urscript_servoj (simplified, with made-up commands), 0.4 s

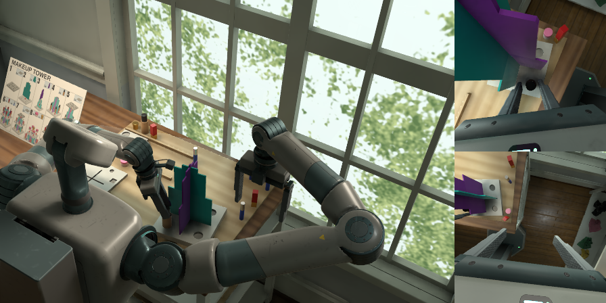R joints 122 60 -96 127 -64 97 -111, 432 -295 325, 0 0 -100, 0 -100 0, 128. L joints 67 32 -73 135 68 -93 38, 448 45 107, 15 -26 -95, -86 -51 0, 44. Torso joints 647. Base. Camera -521 -687 1372, 68 36 -64, 50 -86 5
right: servoj([2.1335, 1.0411, -1.6840, 2.2246, -1.1188, 1.6934, -1.9455])
right: rq_move(0)
left: servoj([1.1748, 0.5516, -1.2740, 2.3634, 1.1867, -1.6237, 0.6630])
left: rq_move(168)
set_torso([0.647])
set_base([0.000, 0.000, 0.0000])

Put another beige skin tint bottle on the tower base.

left: servoj([1.2064, 0.5587, -1.2460, 2.3833, 1.2390, -1.6415, 0.6791])
set_base([0.000, 0.000, 0.0001])
